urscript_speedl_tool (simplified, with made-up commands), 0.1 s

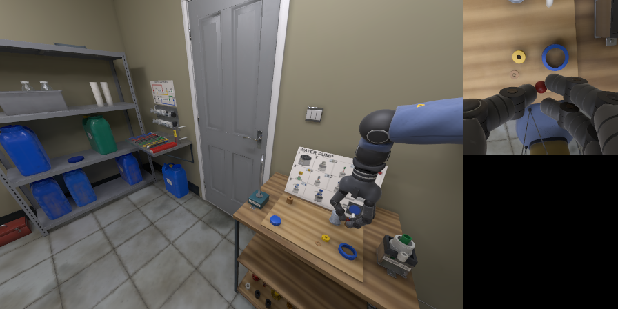R 426 457 416, 2 100 -3, 64 -3 -76, 6, tips 0 -16 176, 15 14 178, -15 10 177. Base. Camera 640, 0 42 91, 100 1 0

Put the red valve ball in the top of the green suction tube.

speedl(in_tool([0.123, 0.190, -0.077, 0.00, 0.00, 0.00]), a=5)
rq_move(250)
set_thumb([0.000, 0.000, 0.000])
set_index([0.000, 0.000, 0.000])
set_middle([0.000, 0.000, 0.000])
set_base([0.000, 0.000, 0.00])
